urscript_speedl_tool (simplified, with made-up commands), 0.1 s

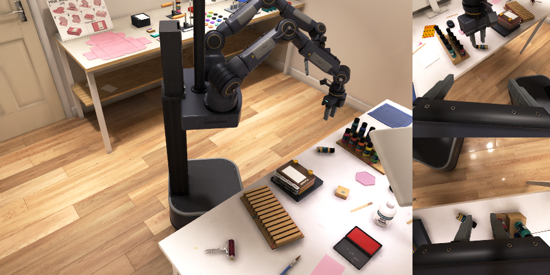R 595 926 1276, 0 100 0, 83 0 56, 36. L 582 813 1499, 1 69 -72, -99 10 8, 110. Base. Camera 1826, 0 64 77, 100 0 0

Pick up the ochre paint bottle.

right: speedl(in_tool([-0.007, -0.005, 0.008, 0.01, 0.00, 0.18]), a=5)
right: rq_move(140)
left: speedl(in_tool([-0.003, 0.000, -0.002, 0.00, 0.00, 0.00]), a=5)
left: rq_move(0)
set_base([0.000, 0.000, 0.00])
